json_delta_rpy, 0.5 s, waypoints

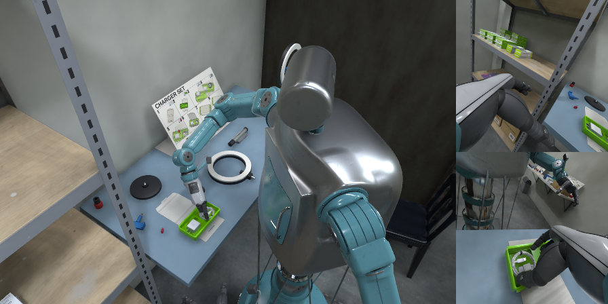R 309 -210 41, -23 -1 -97, 7 100 -2, 40, tips 14 10 124, 15 85 125, 6 45 63. L 372 151 126, 9 -87 -49, -99 -12 1, 96, tips 15 12 123, 21 -106 124, 4 -106 125. Base. Camera 391 576 1037, -16 -73 -67, -97 23 -1

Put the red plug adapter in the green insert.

{"right": {"position": {"x": -0.5, "y": -0.5, "z": 30.3}, "rotation": {"roll": 0.0, "pitch": 0.1, "yaw": 0.0}, "thumb": {"thumb_x": 1.1, "thumb_y": -0.5, "thumb_z": 0.0}, "index": {"index_x": 0.0, "index_y": -1.0, "index_z": 0.0}, "middle": {"middle_x": 0.0, "middle_y": -1.4, "middle_z": 9.3}}, "left": {"position": {"x": 0.2, "y": 0.0, "z": 0.0}, "thumb": {"thumb_x": 0.0, "thumb_y": -0.1, "thumb_z": 0.0}, "index": {"index_x": 0.0, "index_y": 0.1, "index_z": 0.0}, "middle": {"middle_x": 0.0, "middle_y": 0.1, "middle_z": 0.0}}}
